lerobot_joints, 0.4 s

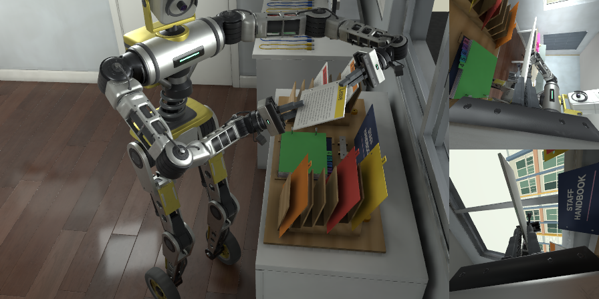R joints 58 5 -104 99 -64 -68 18, 408 177 1089, 70 59 40, 33 22 -92, 13. L joints 85 57 -84 57 -21 102 -21, 473 291 1142, -20 -93 -30, -34 -22 91, 3. Torso joints 469. Base. Camera 1175 -778 1894, -60 51 -62, 67 74 -5
{"right_j1.pos": 58.3, "right_j2.pos": 4.5, "right_j3.pos": -103.5, "right_j4.pos": 99.2, "right_j5.pos": -64.2, "right_j6.pos": -67.9, "right_j7.pos": 18.4, "right_grip.pos": 12, "left_j1.pos": 84.7, "left_j2.pos": 57.3, "left_j3.pos": -84.0, "left_j4.pos": 56.8, "left_j5.pos": -21.4, "left_j6.pos": 102.0, "left_j7.pos": -20.9, "left_grip.pos": 3, "t1.pos": 468.8, "forward.pos": 0.0, "left.pos": 0.0, "turn_left.pos": 0.0}

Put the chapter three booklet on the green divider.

{"right_j1.pos": 58.3, "right_j2.pos": 4.5, "right_j3.pos": -103.5, "right_j4.pos": 99.2, "right_j5.pos": -64.3, "right_j6.pos": -67.9, "right_j7.pos": 18.4, "right_grip.pos": 0, "left_j1.pos": 84.6, "left_j2.pos": 57.3, "left_j3.pos": -84.0, "left_j4.pos": 56.8, "left_j5.pos": -21.3, "left_j6.pos": 102.1, "left_j7.pos": -20.8, "left_grip.pos": 15, "t1.pos": 468.8, "forward.pos": 0.0, "left.pos": 0.0, "turn_left.pos": 0.0}
